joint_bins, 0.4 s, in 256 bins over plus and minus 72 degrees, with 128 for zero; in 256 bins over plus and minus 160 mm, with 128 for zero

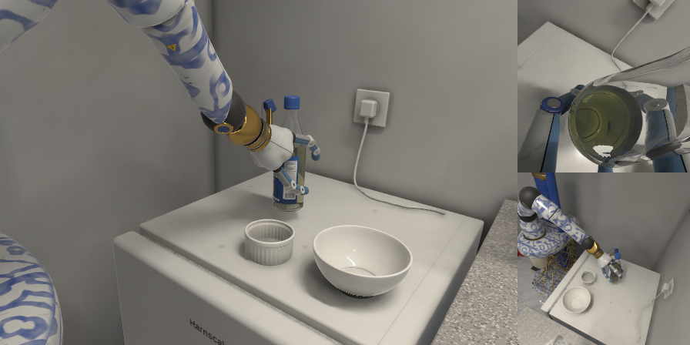R joints -58 45 33 99 38 -20 34, 145 686 962, 9 82 -57, 99 -10 1, 69, tips 0 -37 153, 33 21 151, -41 30 152. Torso joints 531. Camera 554 37 1226, -59 73 -34, 78 63 3

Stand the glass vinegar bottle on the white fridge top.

129 131 122 121 132 129 126 96 128 128 128 128 128 128 128 128 128 128
